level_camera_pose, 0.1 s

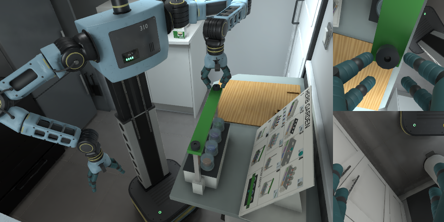R -357 767 559, 0 100 0, 81 0 59, 112, tips 19 -66 131, 19 66 131, -19 66 131, -19 -66 131. L 130 509 780, 0 100 0, -100 0 9, 37, tips 18 26 131, 19 -27 131, -19 -26 131, -19 26 131. Base. Camera 761, -9 62 78, 99 14 0
R411692390500600500581500559112t500500500i500500500m500500500r500500500 L533627445500600500400500509037t500500500i500500500m500500500r500500500 B500500500

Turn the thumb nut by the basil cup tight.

L530627444500600500415500447037t500501500
